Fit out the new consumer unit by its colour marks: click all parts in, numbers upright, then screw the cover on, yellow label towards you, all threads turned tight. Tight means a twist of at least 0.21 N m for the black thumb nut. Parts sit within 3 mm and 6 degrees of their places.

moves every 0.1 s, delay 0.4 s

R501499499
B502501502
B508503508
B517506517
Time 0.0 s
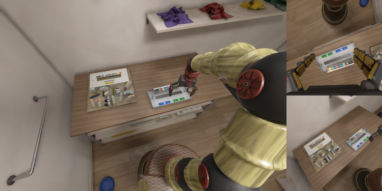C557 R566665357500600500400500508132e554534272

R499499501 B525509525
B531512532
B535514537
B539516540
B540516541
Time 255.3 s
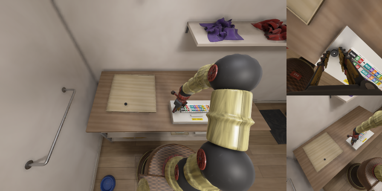C557 R569715351500600500566500575034e559555298

R500499499500438500500
R500498499500438500500
R500498499500438500500
R501498499500438500500
R501499499500438500500
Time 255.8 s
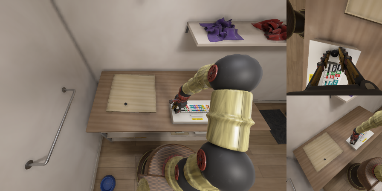C557 R569715351500600500463500593034e559555298

R501499499500438500500
R500499499500438500500
R500498499500438500500
R500498499500438500500
R501498499500438500500
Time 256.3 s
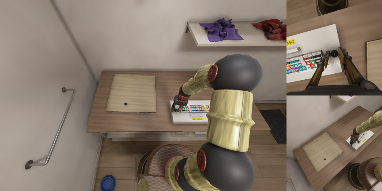C557 R569715351500600500400500498034e559555298

R501499499500438500500
R501499499500438500500
R500499499500438500500
R500498499500439500500
R500498499500439500500
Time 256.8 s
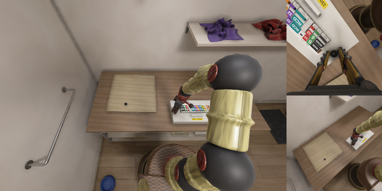C557 R569715351500600500447500415034e559555298

R501498499500438501500
R501499499500438501500
R501499499501451500500
R500499499501474500500
hold
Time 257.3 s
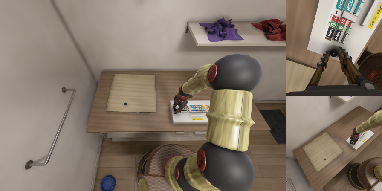C557 R569715351500600499561499421034e559555298

hold
hold
R501498499500501500481
hold
R500498499500500500500
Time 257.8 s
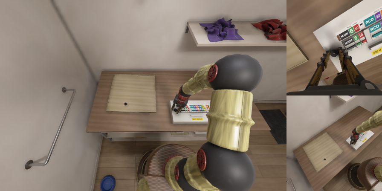C557 R569715351500600500589500455034e559555298

R500499499
hold
hold
hold
hold
hold
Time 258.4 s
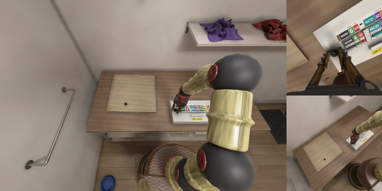C557 R569715351500600500589500455028e559555298

hold
R501498498500513500500
R501498498500537500500
R501499498500555500500
R501499498500562500500
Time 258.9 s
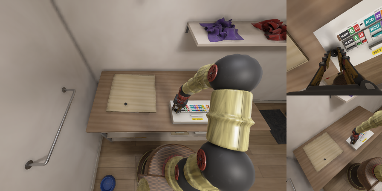C557 R569715351500600500589500455024e559555298

R501499498500563500500
R501499498500563500500
R501499498500563500500
R501499498500563500500
R502499498500563500500
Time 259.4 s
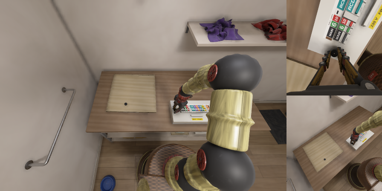C557 R569715351500600500522500402024e559555298

R502499497500563500500
R501499497500563500500
R501499497500563500500
R501499497500563500500
R501499497500563500500
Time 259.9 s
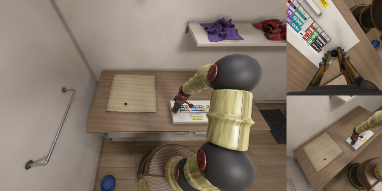C557 R569715351500600500423500436024e560555298

R501499497500563500500
R501499497500563500500
R501499497500563500500
R501499497500563500500
R500499497500563500500
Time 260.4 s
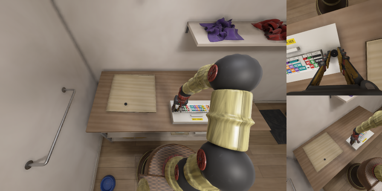C557 R569715351500600500409500541024e559555298

R500499497500563500500
R500499497500563500500
R500499497500563500500
R500499498500563500500
R500499498500563500500
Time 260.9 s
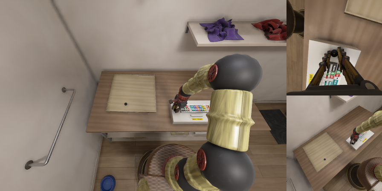C557 R569715351500600500496500600024e559555298

R500499498500563500500
R500499498500563500500
R500499498500550500500
R501499498500526500500
R501499498500508500500
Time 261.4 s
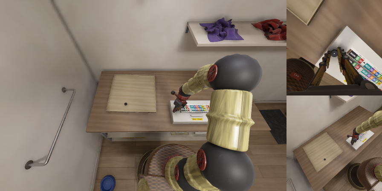C557 R569715351500600500587500549024e559555298

hold
hold
R501499498500500500510
hold
hold
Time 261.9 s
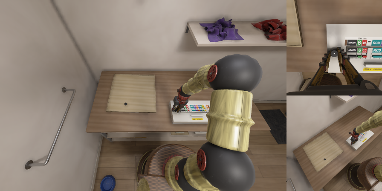C557 R569715351500600500600500505024e559555298

R501499498500499500500
hold
hold
R501499499500488500500
R501499499500466500500
R500499500500449500500
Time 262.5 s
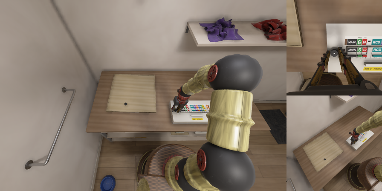C557 R569715351500600500600500505034e559555298

R500499499500443500500
R500499499500443500500
R500499499500443500500
R501499499500443500500
R501499499500443500500
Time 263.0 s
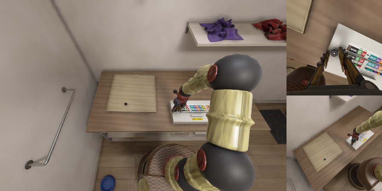C557 R569715351500600500585500553034e559555298

R500499499500443500500
R500499499500443500500
R500499499500443500500
R501499499500443500500
R501499498500443500500
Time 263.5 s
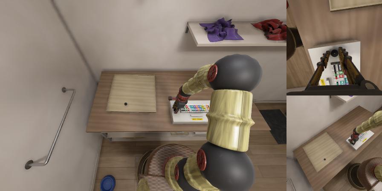C557 R569715351500600500490500599034e559555298

R501499499500443500500
R500499499500443500500
R500499500500443500500
R501499500500443500500
R501499499500443500500
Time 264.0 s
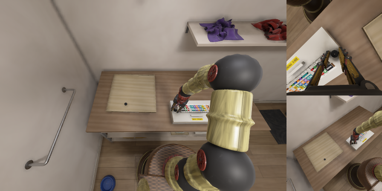C557 R569715351500600500415500553034e559555298

R501499499500456500500
R500499499500477500500
hold
hold
hold
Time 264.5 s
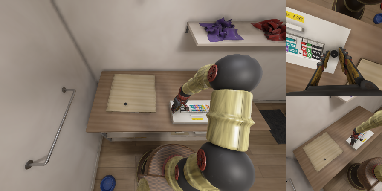C557 R569715351500600500412500452034e559555298

R500499499500500500490
R500499499500500500490
R500499499500500500490
hold
R501499499500500500483
R500499498
hold
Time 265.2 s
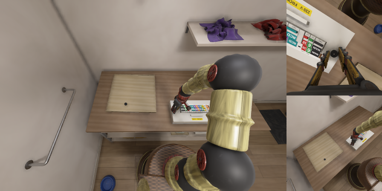C557 R569715351500600500416500447034e559555298

hold
hold
hold
R500499498500513500500
R500499498500536500500
